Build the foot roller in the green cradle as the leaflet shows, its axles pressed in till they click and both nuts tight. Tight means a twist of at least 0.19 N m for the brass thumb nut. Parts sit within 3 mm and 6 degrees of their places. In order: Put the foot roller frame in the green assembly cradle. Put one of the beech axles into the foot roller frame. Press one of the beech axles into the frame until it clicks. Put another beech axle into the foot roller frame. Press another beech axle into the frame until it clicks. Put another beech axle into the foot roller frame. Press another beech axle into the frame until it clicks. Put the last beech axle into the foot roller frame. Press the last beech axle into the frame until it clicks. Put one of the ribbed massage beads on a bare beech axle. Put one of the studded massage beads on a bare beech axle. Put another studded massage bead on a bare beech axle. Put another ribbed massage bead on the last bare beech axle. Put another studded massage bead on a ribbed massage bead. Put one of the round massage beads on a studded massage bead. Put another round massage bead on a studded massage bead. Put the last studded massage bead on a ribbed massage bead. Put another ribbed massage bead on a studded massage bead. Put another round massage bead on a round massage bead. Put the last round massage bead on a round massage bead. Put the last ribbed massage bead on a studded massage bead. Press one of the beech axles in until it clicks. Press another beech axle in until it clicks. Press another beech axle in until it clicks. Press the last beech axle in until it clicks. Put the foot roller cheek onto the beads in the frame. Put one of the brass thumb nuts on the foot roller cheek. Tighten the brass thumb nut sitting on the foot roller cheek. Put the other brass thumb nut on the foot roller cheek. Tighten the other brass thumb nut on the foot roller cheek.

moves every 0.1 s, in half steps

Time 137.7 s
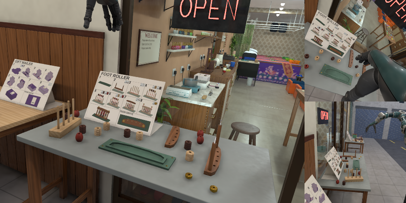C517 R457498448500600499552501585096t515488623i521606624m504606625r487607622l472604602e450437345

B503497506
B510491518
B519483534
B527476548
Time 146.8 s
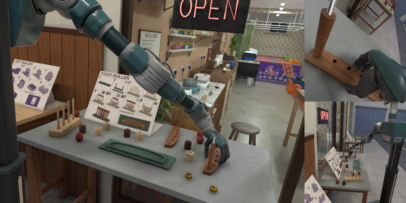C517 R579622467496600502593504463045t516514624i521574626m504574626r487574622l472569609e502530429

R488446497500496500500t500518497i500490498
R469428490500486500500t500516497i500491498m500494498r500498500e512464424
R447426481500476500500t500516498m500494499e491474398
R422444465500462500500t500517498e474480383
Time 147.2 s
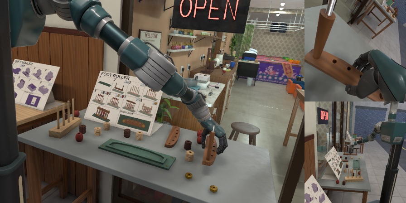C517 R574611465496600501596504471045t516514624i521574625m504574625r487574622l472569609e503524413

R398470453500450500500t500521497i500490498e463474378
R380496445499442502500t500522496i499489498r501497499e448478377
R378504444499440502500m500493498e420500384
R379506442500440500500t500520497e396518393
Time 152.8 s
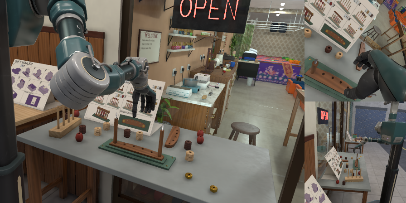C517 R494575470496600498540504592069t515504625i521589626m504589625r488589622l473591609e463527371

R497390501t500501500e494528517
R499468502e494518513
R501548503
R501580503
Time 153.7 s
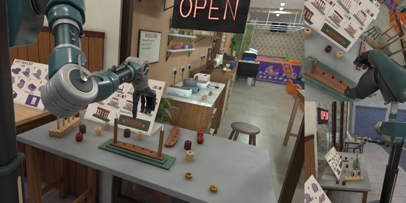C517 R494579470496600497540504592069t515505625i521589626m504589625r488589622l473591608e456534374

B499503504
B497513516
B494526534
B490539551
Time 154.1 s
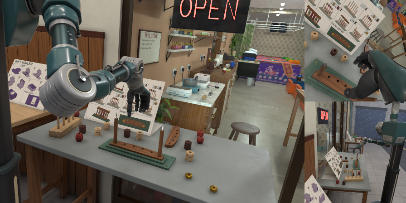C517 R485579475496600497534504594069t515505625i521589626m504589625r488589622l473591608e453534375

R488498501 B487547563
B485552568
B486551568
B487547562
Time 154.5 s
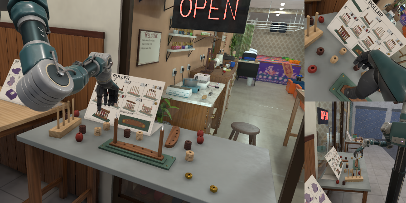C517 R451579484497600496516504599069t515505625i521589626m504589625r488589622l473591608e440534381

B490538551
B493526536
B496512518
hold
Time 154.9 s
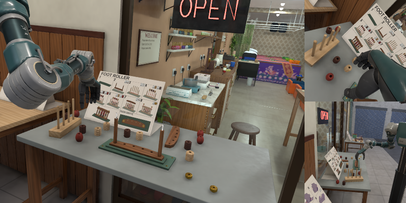C517 R435579486497600496506504600069t515505625i521589626m504589625r488589622l473591608e432534383

hold
hold
hold
hold
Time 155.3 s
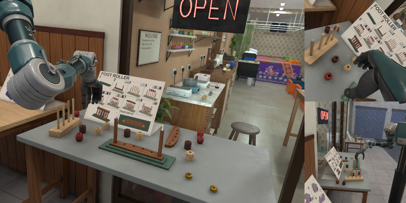C517 R437579487497600496507504600069t515505625i521589626m504589625r488589622l473591608e433534383

hold
hold
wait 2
Rt500499500i500502500
Rt500494500i501507500m500504500r500490499l500495501
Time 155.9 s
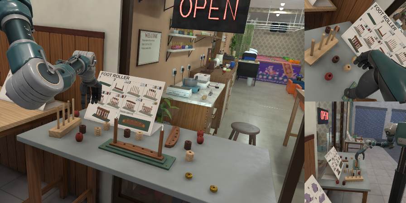C517 R437579486497600496507504600069t515505625i521589626m504589625r488589622l473591608e433534383

Rt500488499i501510500m501511500r501467485l503473501
Rt500485499i502514499m502515500r502454462l507450482
Rt500488499m502513500r502464450l506454458
Ri501506499r502485462l503478454
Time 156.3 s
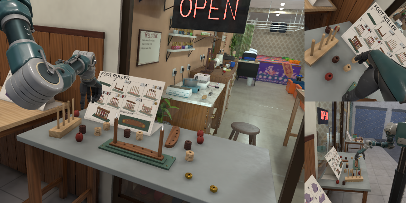C517 R437579486497600496507504600095t515492624i523602625m505601626r489547596l477550601e433534383

Rl500498469
Rr500500495l500502491
R496500500t500501501i500498501m500499500r500500497l500500496
R487498505500486500500t500507502i500493501m500493500l500500498
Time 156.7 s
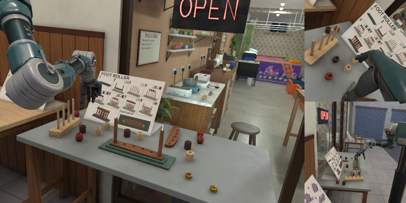C517 R437579486497600496507504600096t515488623i523604625m506606626r490540568l479539562e432534383

R473496509500470500500t500512502i500488501m500489500
R457498515501448498500t500514501i500489500m500489500e534494525
R444502520501430498500i500491499m500489500e544494539
R435504524503420499500i500491500m500488500e564484555
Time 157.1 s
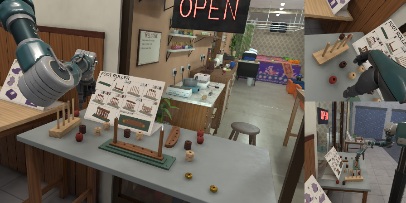C517 R431579488499600496480504598077t515501626i523591626m506594626r490540566l479539560e440532387

R432504525503416499500t500504499i500489500m500488500e579472571
R431504524502414501500t500509500i500488500m500488500e577476585
R431504524502414501500t500511500i500490500m500489500e568480599
R431504524502414501500t500509500i500495500m500495500e558486610
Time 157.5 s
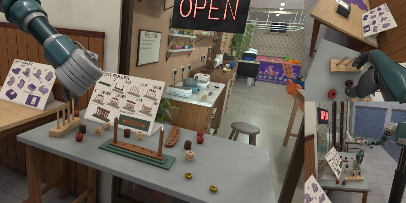C517 R417579494501600498428502569055t515509625i523578626m506579626r490540566l479539560e455528404

R432504523502414501500t500509500i500497500m500496500
R433504524502418501500t500504499i500496499m500496499l500500499
R439504522502422501500t500499500i500499500m500499500l501500500
R452508517500438500500t500501500m500499500
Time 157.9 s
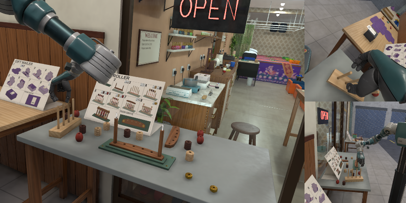C517 R403581499501600500400501510040t515518624i523572625m506573625r490540566l479539559e463525429

R468514511499458502500t500502500m500501500
R485512504499478502500
R494504499
hold
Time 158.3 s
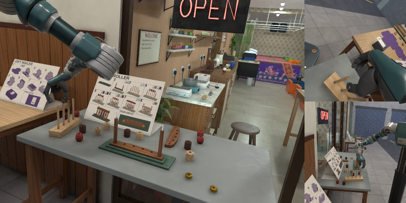C517 R399583501500600500401500489040t515519624i523574626m506574625r490540566l479539560e463525438

hold
hold
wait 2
R497500496
hold
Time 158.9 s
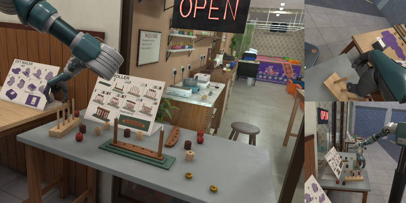C517 R399583501500600500401500489040t515519624i523574626m506574625r490540566l479539560e463525438

hold
hold
R504522500t500505500i500495500m500496500
R508544502i500494500m500495500
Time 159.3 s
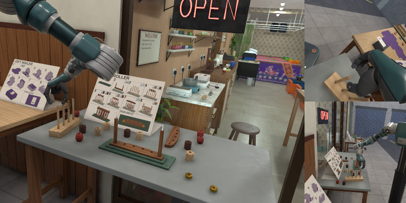C517 R399586501500600500401500489035t515522624i523571626m506572625r490540566l479539560e463525438

R506552501t500505500i500494500
R502542501t500504500i500494500m500495500
R499524497t500504500i500494500m500495500
Rt500504500i500494500m500495500
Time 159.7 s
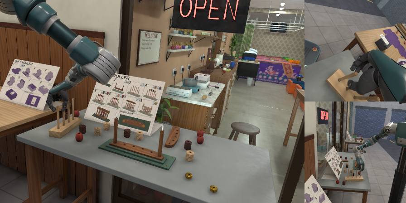C517 R400593501500600500401500489023t515527624i523564626m506566625r490540566l479539560e461528438

R498500499t500504500i500494500m500495500
Rt500504500i500494500m500495500
Rt500504500i500494500m500495500
Rt499505500i500494500m500495500
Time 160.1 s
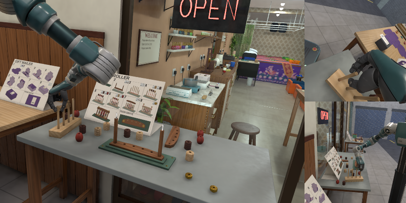C517 R400593501500600500401500489012t516531624i523557626m506560625r490540566l479539560e461528438

Rt499505500i500493500m500495500
Rt500505500m500495500
Rt500505500i500496499m500495500
R499494497m500495500
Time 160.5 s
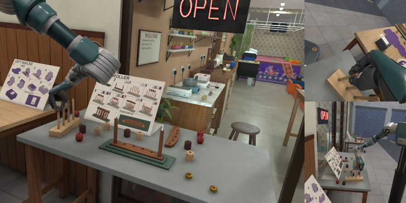C517 R400593501500600500401500489002t515535625i524551626m506555626r490540566l479539560e461528438

R499474497t500504499i500496499m500499499
R499448497t501507498i499496499m500498498r500500497l500500498
R499420497t501506498l500500497
R508406497500506500500t500506498i499496499m500496498r500500497
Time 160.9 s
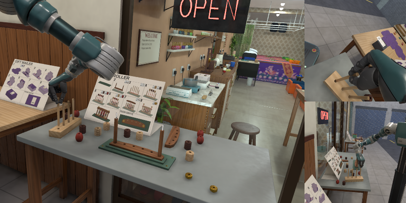C517 R400581501500600500401500490000t515537625i524549625m506555625r490540563l479539557e463525438

R543426498500524500500r500501497l500500498
R584460500500546500500m500495498l500501498
R615490502500560500500t501507498
R626504500500564500500r500501498l500501498
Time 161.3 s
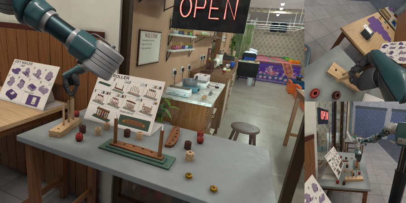C517 R418573502500600500403500523000t515537624i524548625m506555625r490541561l479540555e464522424

R628512501500566500500
R627516503501566498500
R628516501501566498500
R628516497501566498500
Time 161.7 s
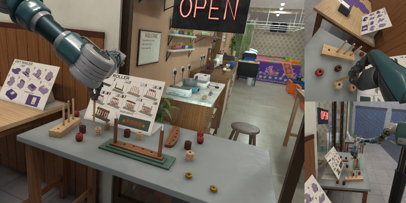C517 R445576502500600500423499564000t515537624i524548625m506555625r490542560l479540554e459525409

R625516484501568498500
R620514471501568498500
R610514446501566498500e451530445
R596514424501562498500e441530438
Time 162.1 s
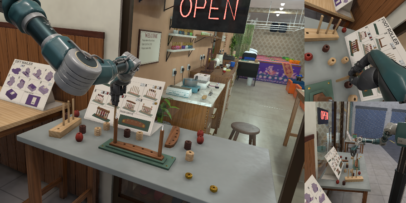C517 R469579494500600501461500592000t515537624i524548625m506555625r490542560l479540554e452528399

R578514406501556498500e436522434
R563514406499548497500i500499500l500500499e433528446
R538528434498532499500e444534473
R514540471498514499500
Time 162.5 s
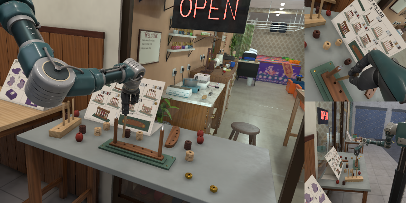C517 R480583477501600500489500599000t515537624i524548625m506555625r490542559l478540553e439534388

R502530496498504499500
R499514502
hold
hold
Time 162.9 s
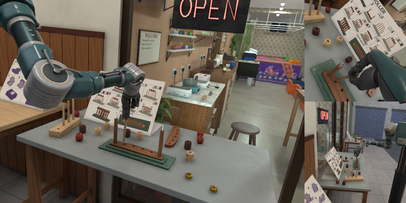C517 R480586477501600500489500599000t515537624i524548625m506555625r490542559l478540553e438535388

R496498500
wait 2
R496498503
Rt500507498m499494497
hold
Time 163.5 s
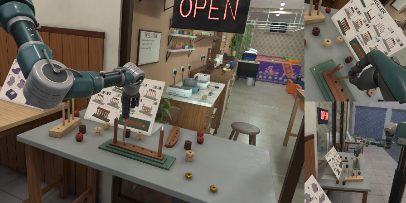C517 R480586477501600500489501599000t515537624i524548625m506555625r490542559l478540553e438535388

hold
R496502500502500496500
R494504499501500494500
R492506498499500493500
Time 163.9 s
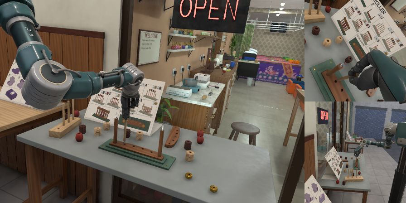C517 R480587477502600500490500599000t515537624i524548625m506554625r490542559l478540553e437535388

R494506499499500493500
R496506500
hold
hold
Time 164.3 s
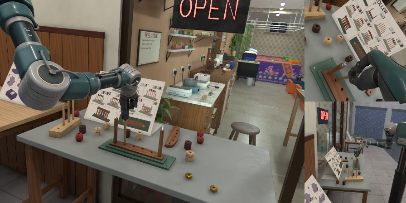C517 R479588477506600500489501599000t515537624i524548625m506554625r490542559l478540553e436536387

hold
R496500498
R495500497
R495498497
hold
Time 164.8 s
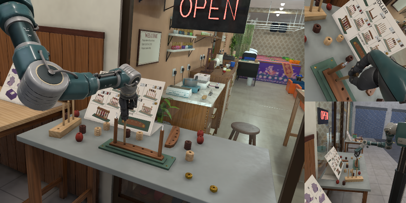C517 R479588476506600500490501599000t515537624i524548625m506554625r490542559l478540553e435536387

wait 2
R497502501
R497506501
R497508501
R497510501
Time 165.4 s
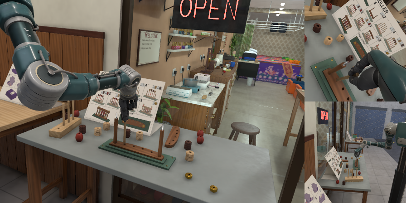C517 R479589476506600500489501599000t515537624i524548625m506554625r490542559l478540553e435536387

R497512501
R497512501
hold
hold
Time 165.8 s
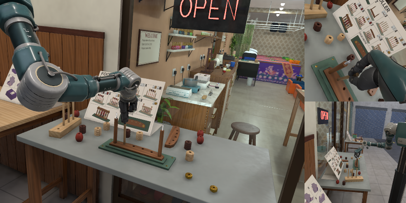C517 R479591476506600500489501599000t515537624i524548625m506554625r490542559l478540553e434537387

hold
Rt500504499m500497499
Rt501500500m500499500
Rt500499500i500501500m500501500
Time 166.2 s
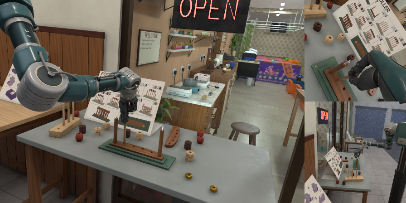C517 R479591476506600500489501599000t515536625i524548625m506555625r490542559l478540553e434537387

Rt500498500i500502501m500502500
Rt500498500i500503501m500503500
Rt500498500i501506502m500503500
Rt500493499i501515500m500509499r500500502l500500502
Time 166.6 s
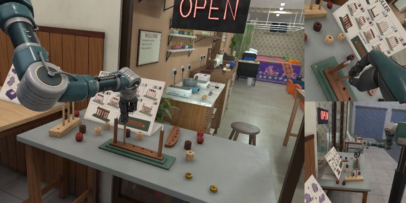C517 R479591476506600500489501599006t515533625i524551626m506558626r490542559l478540553e434537387

Ri500516498m500511499l501498503
Rt500496500i499515499m500508500l501498503
Ri500507500m501501500r500500502l501499503
R496486503l500500502
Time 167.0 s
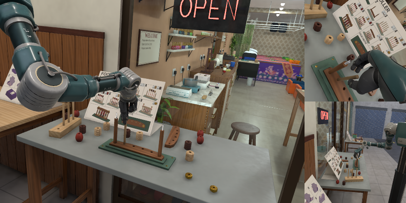C517 R479591476506600500489501599023t515528625i524566625m506566625r490542562l479539557e434537387

R496462503t500501500m500498500r499500502
R499452497504500502500r499500502l500500502
R505468489511500505500
R510488485518498509500i500499500
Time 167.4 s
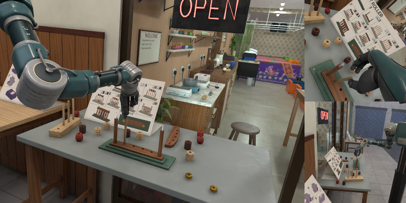C517 R480584475504600505490496599021t515529624i524565625m506565625r490542564l479539559e435535385

R514496485521498508500r500499501
R513500486519500507500
R511502487517500506500
R506502492513500506500r500499501
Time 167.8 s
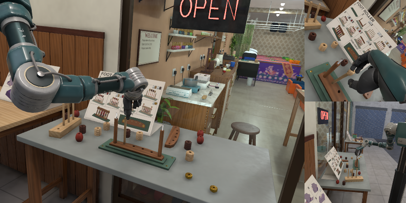C517 R482584473499599517489483598021t515529624i524565625m506565625r490541565l479539559e431537384

R502500496
hold
hold
R500506500
R502512501
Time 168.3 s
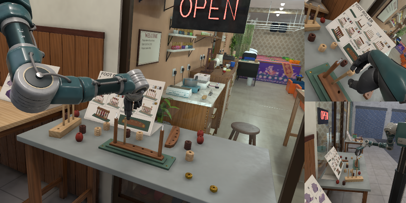C517 R483584473498598520490480597021t515529624i524565625m506565625r490540566l479539559e431537385

R499514502
R495510502
R493510501
R492510503
